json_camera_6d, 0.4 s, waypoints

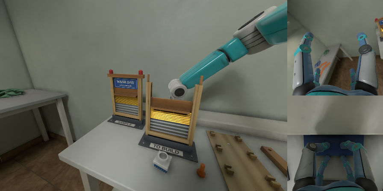R 171 146 545, 9 83 54, 42 46 -78, 42, tips 0 -26 123, 26 0 123, 0 29 124, -29 0 124. L -471 -191 -99, -23 -22 95, 97 -15 20, 126, tips 0 73 123, 73 0 123, 0 -73 123, -73 0 123. Base. Head -34 17. Camera 322, 0 -96 -30
{"right": {"position": [0.171, 0.146, 0.545], "rotation": [0.901, -0.303, 0.310, 0.423, 0.460, -0.781], "gripper": 0.042, "thumb": [0.000, -0.026, 0.123], "index": [0.026, 0.000, 0.123], "middle": [0.000, 0.029, 0.124], "ring": [-0.029, 0.000, 0.124]}, "left": {"position": [-0.471, -0.191, -0.099], "rotation": [-0.098, -0.965, -0.243, 0.968, -0.149, 0.203], "gripper": 0.126, "thumb": [0.000, 0.073, 0.123], "index": [0.073, 0.000, 0.123], "middle": [0.000, -0.073, 0.123], "ring": [-0.073, 0.000, 0.123]}, "base": [0.000, 0.000, 0.000], "head": [-0.601, 0.300]}

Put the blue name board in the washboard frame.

{"right": {"position": [0.174, 0.126, 0.548], "rotation": [0.901, -0.300, 0.313, 0.423, 0.453, -0.785], "gripper": 0.039, "thumb": [0.000, -0.027, 0.123], "index": [0.026, 0.000, 0.123], "middle": [0.000, 0.026, 0.123], "ring": [-0.026, 0.000, 0.124]}, "left": {"position": [-0.471, -0.191, -0.099], "rotation": [-0.098, -0.965, -0.243, 0.968, -0.149, 0.203], "gripper": 0.126, "thumb": [0.000, 0.073, 0.123], "index": [0.073, 0.000, 0.123], "middle": [0.000, -0.073, 0.123], "ring": [-0.073, 0.000, 0.123]}, "base": [0.000, 0.000, 0.000], "head": [-0.601, 0.300]}
